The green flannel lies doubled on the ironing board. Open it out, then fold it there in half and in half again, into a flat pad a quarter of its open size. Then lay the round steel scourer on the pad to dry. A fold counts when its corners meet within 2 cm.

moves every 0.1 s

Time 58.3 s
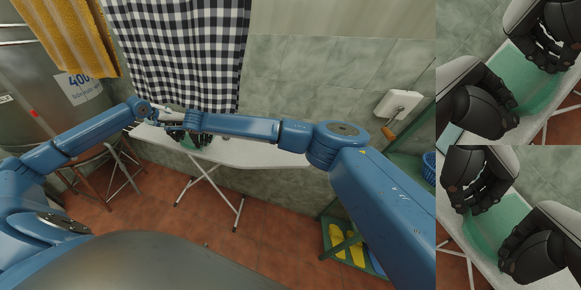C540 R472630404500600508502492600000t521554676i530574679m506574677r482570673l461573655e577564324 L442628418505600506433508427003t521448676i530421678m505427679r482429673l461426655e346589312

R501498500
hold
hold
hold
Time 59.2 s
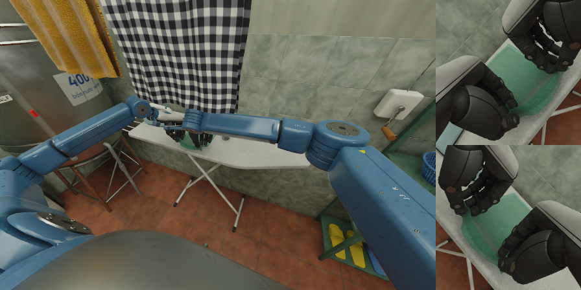C540 R472630404500600508502492600000t521554676i530574679m506574677r482570673l461573655e577563324 L442628418506600506433508427003t521448676i530421678m505427679r482429673l461426655e344586310

R488490486504501501500t501505499i500494498 L486490489502501496500e483471484
R490491488504501501500 L488491489501500496500e490486487
R492494490503501501500 L491493490501500497500e495505487
R494495492503501501500 L492494491501501497500e498518487
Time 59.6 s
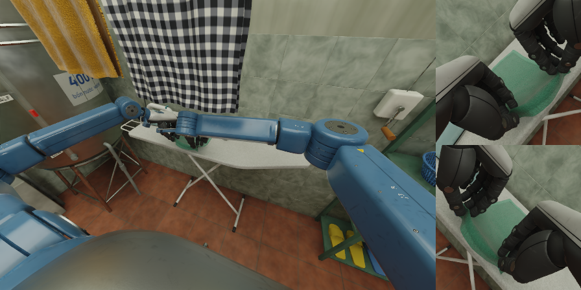C540 R466626399498599515504485599000t521554676i530574679m506574677r482570673l461573655e576563325 L436624414512599509433515428002t522448676i530421677m505427679r482429673l461426655e339578303

R493494491503501501500t501504499 L492494491501501497500e501527487
R491492488503501501500 L490492489501501497500e502531485
R487488482505501502500 L486488484502501496500
R484485476506501503500 L483485478502501495500
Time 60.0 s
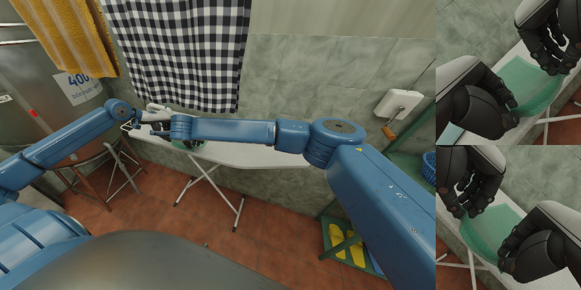C540 R463623395496598519506481598000t521554676i530573679m506574677r482570673l461573655e574562325 L433622411517598511433520429002t522448676i530421677m505427679r482429673l461426655e339592294

R484484473506501503500e491501501 L482483474501501494500
R486485474505501503500e490502501 L484484474501501495500
R488488477504501502500m500499500e490500501 L488487478501501496500
R492490483503501502500e490499501 L492490484500501497500
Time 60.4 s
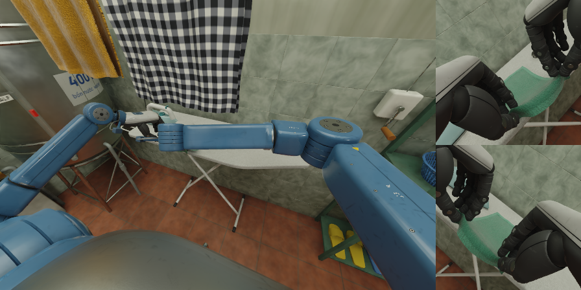C540 R456616385492595529509471595000t521554676i530573678m506574677r482570673l461573655e572561325 L425615400526595515434529430002t522447676i530421677m505427679r482429673l461426655e341606281

R496495491e495502500 L496494491
R500498497500500500500
hold
L502499499
